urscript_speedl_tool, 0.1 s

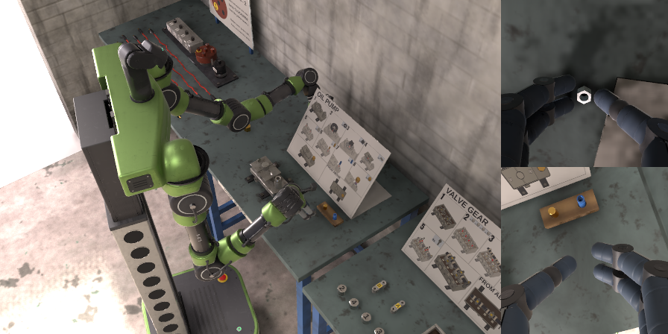R 81 1529 1156, 42 88 22, 33 8 -94, 14, tips 0 -16 146, 12 15 147, -12 15 147. L 154 1650 1673, 0 100 0, 56 0 -83, 18, tips 0 18 145, 12 -17 147, -12 -17 147. Base. Camera 2517, -6 75 66, 100 8 0

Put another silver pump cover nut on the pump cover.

speedl(in_tool([0.000, 0.000, 0.000, 0.00, 0.00, 0.00]), a=5) # right
rq_move(226) # right
set_thumb([0.000, 0.000, 0.000]) # right
set_index([0.000, 0.000, 0.000]) # right
set_middle([0.000, 0.000, 0.000]) # right
speedl(in_tool([0.000, 0.005, 0.000, 0.00, 0.00, -0.09]), a=5) # left
rq_move(240) # left
set_thumb([0.000, 0.000, 0.000]) # left
set_index([0.000, 0.000, 0.000]) # left
set_middle([0.000, 0.000, 0.000]) # left
set_base([0.000, 0.000, 0.00])
